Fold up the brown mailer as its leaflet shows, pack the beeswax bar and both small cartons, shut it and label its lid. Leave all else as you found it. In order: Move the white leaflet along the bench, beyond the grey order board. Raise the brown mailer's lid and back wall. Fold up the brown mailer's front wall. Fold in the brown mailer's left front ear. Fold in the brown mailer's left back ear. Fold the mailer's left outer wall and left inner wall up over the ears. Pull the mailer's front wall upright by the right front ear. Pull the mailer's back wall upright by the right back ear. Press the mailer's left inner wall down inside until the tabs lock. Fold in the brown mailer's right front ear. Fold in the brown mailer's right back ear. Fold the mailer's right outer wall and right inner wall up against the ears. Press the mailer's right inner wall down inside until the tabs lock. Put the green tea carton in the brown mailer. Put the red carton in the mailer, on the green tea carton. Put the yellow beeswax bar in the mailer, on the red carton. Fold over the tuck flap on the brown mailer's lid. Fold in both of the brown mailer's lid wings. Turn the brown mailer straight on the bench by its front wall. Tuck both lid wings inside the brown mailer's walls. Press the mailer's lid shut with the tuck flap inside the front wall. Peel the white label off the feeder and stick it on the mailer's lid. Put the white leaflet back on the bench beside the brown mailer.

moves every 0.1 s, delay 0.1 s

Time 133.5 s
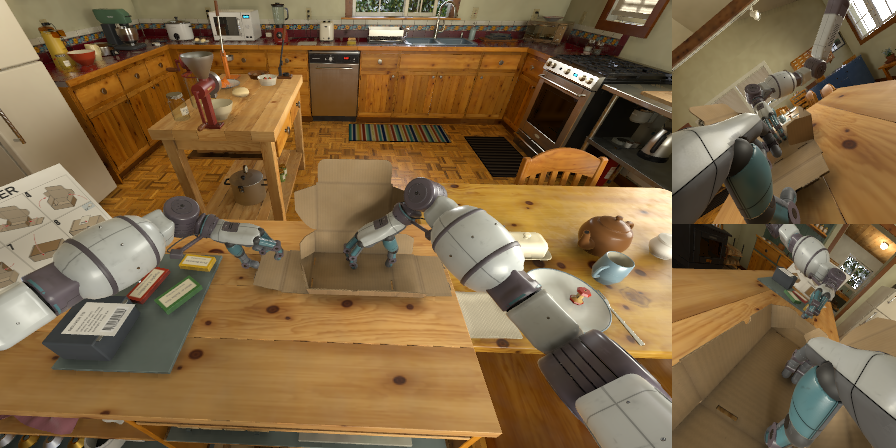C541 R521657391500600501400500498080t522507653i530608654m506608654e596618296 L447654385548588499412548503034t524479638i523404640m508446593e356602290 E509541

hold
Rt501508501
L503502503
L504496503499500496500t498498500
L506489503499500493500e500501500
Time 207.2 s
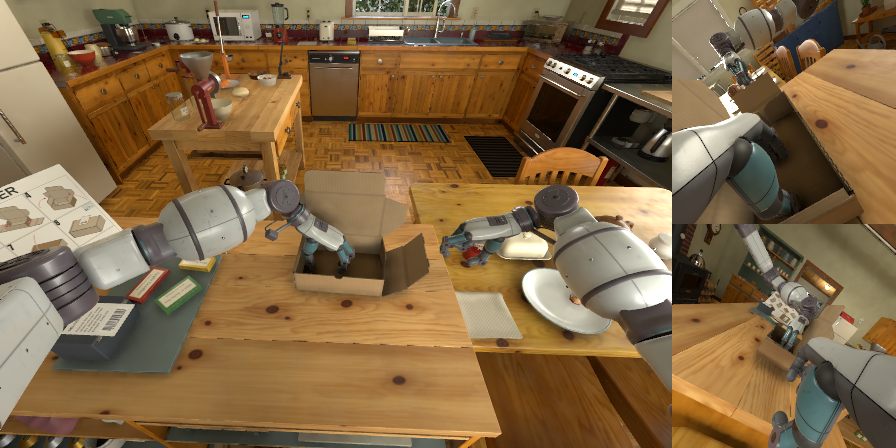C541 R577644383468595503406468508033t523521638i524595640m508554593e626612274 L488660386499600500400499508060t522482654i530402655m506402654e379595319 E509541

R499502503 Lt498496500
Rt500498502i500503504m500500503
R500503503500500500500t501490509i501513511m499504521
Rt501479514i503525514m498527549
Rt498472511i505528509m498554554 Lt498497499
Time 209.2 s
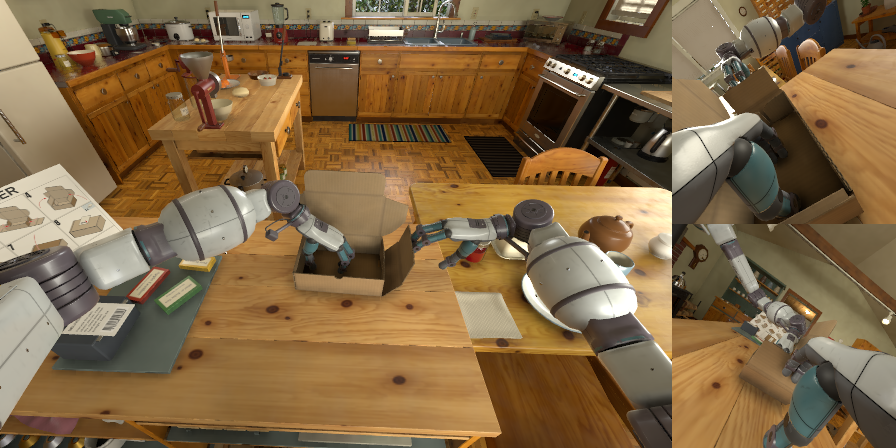C541 R557642385443582506418443507087t522502653i530611655m506608655e618621275 L488660386499600500400499508060t522483653i530402655m506402655e380595319 E509541

R463501507501500512500t500509500i500489500m500489500
R464500507501500509500t500510500i500490500m500489500e481513503
R469500506500500507500t500510500i500490500m500489500e485509502 Lt497495500
R475501505500500504500t500510500i500490500m500489500
R481501505t500510500i500489500m500489500 Lm500498500
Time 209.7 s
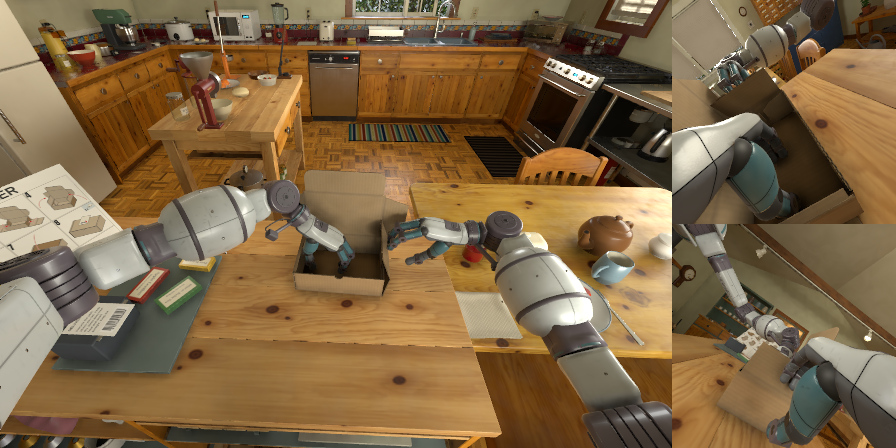C541 R540640386429570507430429506060t522513654i530595655m506592655e607629276 L488660386499600500400499508060t522483653i530402655m506402655e380595319 E509541

R486503504t500510500i500489500m500495500
R488503504t500510500i500494500m500496500
R488503504499500498500t500511500i500496500
R489504504499500497500t500501500i500498500
R490504504500500497500t500508498i500495499m500496499
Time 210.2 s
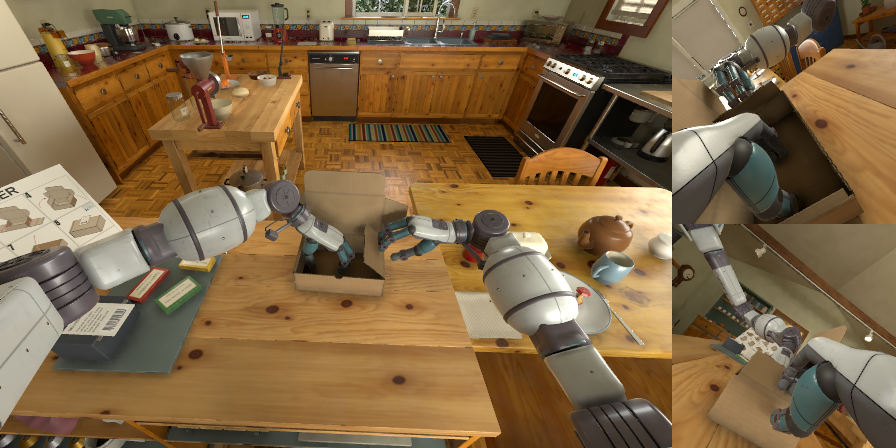C541 R532640387429570507430428506032t522529654i530580654m506582655e603631277 L488660386499600500400499508061t522483653i530402655m506401654e380595319 E509541

R491505504500500496500t501515496i500492497m500495498
R492506504499500495500t501516496i500493498 Lm501500500
R494507504499500495500t501508498i500496499
R495507503499501495500t499493503i500508503m500505502 Lm500501500
R493507503499501494500t499491504i500510503
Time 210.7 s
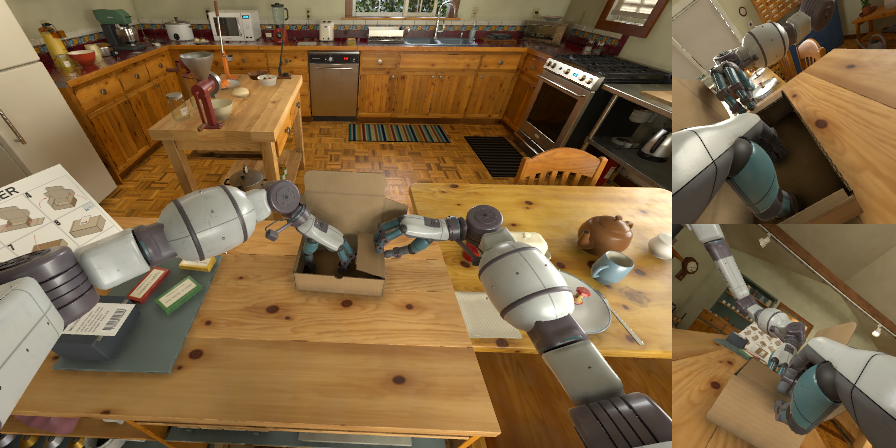C541 R528640387434575506426433506012t522542650i530574653m506576652e603630279 L488660386499600500400499508061t522483653i530402655m506401654e380595319 E509541

R492508504499500493500t499490504i500511503 Lt498495500i501497500
R494509504499499492500i500504500
R495509504499500490500t500498500i500499499
R496509503498500489500t500501499m499502501
R497509503498500488500t500502499i500498500
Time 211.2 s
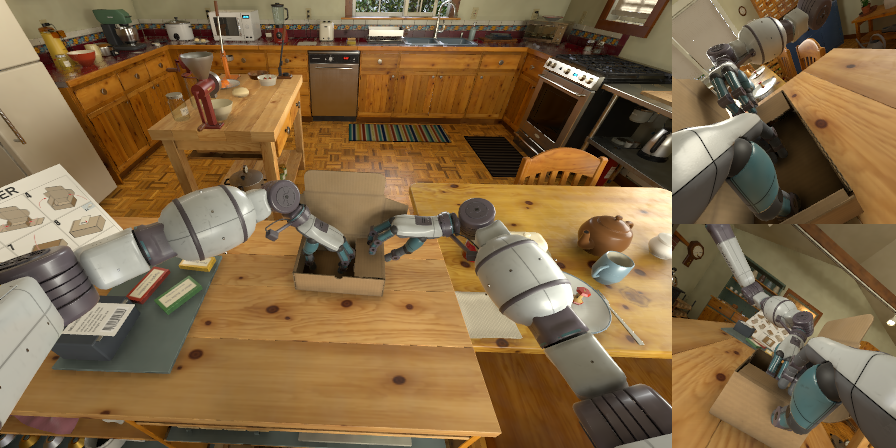C541 R526643388446584506416446507031t521530655i530582655m506581654e605627280 L488660386499600500400499508061t522483653i530402654m506401654e380595319 E509541

R498509503498500488500t500503499e508488508 Lt498495500
R498507504499500488500t501504499e507488508 Lm500501500
R499507503499500490500e505489508
R499507503498500491500t500503499m500499500
R500508503498500490500t500503499m501499500 Li501498501
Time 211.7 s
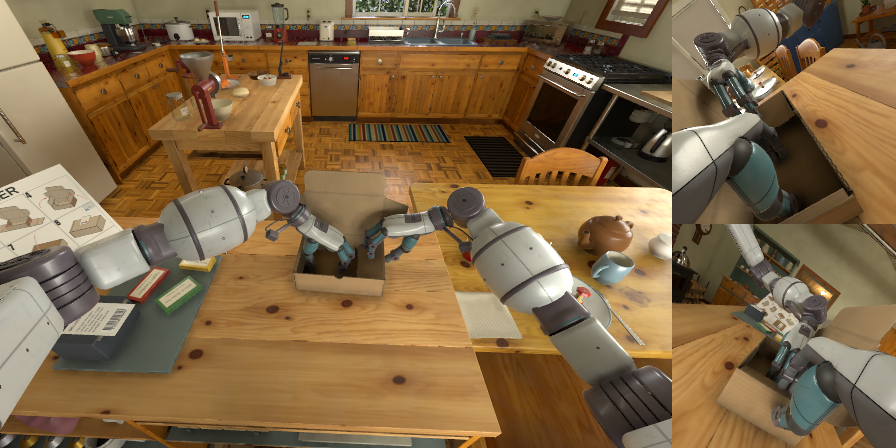C541 R526645388463593504408463508029t521533653i530581655m505583655e608621284 L488660386499600500400499508061t522482653i530401654m506401654e380595319 E509541

R500508503498500489500t500503500m501498500 Lm499501500
R501507503498500490500t500501500m501499500
R502506503499500492500t500502500i500497499m500498499
R503506503499500492500t500504499i500495499m500498499 L499523499
R503506503499500493500t500503499i500496499 Lm501500500
